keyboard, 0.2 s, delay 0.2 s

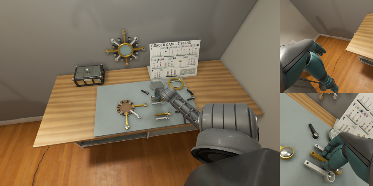R 134 779 519, -1 100 0, -15 0 99, 14, tips 15 31 124, 24 62 126, 7 60 124, -10 40 66. L -404 373 -37, 0 100 0, 93 0 -38, 96, tips 15 12 123, 21 -106 124, 4 -106 125, -13 -107 122. Base. Head -68 54. Camera 815, 0 81 59, 100 0 0

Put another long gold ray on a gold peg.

R> x9 middle 0 -1 0
